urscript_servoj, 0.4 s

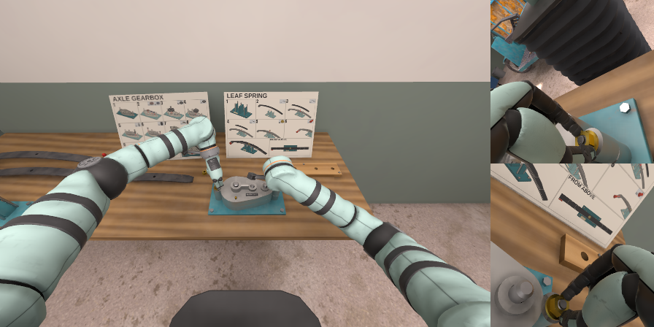R joints 44 26 -43 108 62 -138 130, 489 -119 88, 0 0 -100, 90 -45 0, 1, tips 4 30 103, 13 48 105, 5 38 53. L joints 74 31 -67 59 151 -118 -71, 486 101 89, 0 -1 -100, 87 49 -1, 6, tips 13 -25 104, 13 -50 105, 6 -38 53. Torso joints 280. Base. Head 0 41. Camera 124 -2 589, 69 0 -73, 0 -100 0
servoj([0.7696, 0.4565, -0.7496, 1.8870, 1.0873, -2.4079, 2.2751]) # right
rq_move(253) # right
set_thumb([0.004, 0.030, 0.103]) # right
set_index([0.013, 0.048, 0.105]) # right
set_middle([0.005, 0.038, 0.053]) # right
servoj([1.2882, 0.5484, -1.1627, 1.0323, 2.6331, -2.0517, -1.2447]) # left
rq_move(236) # left
set_thumb([0.013, -0.025, 0.104]) # left
set_index([0.013, -0.050, 0.105]) # left
set_middle([0.006, -0.038, 0.053]) # left
set_torso([0.280])
set_base([0.000, 0.000, 0.0000])
set_head([0.0006, 0.7223])

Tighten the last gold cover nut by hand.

servoj([0.8015, 0.7014, -0.8251, 1.9682, 1.0242, -1.7563, 1.5499]) # right
rq_move(206) # right
set_thumb([0.015, 0.019, 0.104]) # right
set_index([0.013, 0.059, 0.106]) # right
set_middle([0.005, 0.036, 0.059]) # right
servoj([1.1709, 0.7285, -1.0920, 1.3153, 2.3899, -1.5684, -0.9175]) # left
rq_move(221) # left
set_thumb([0.013, -0.021, 0.104]) # left
set_index([0.013, -0.052, 0.105]) # left
set_base([0.000, 0.000, 0.0002])
